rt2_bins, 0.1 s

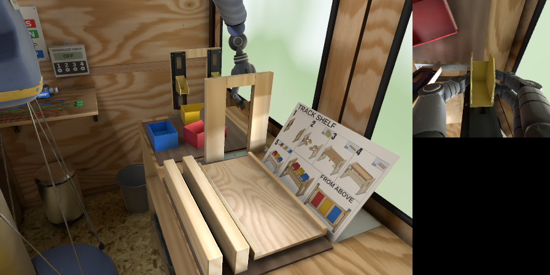R 932 -176 200, 9 -28 -96, 98 -14 13, 40, tips 0 -32 176, 15 31 178, -15 31 178. Base. Camera 173 -1077 661, 45 75 -48, 86 -51 0

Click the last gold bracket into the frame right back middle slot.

0 127 125 130 128 129 128 213 128 128 128 128 128 128 128 128 128 128 128 128
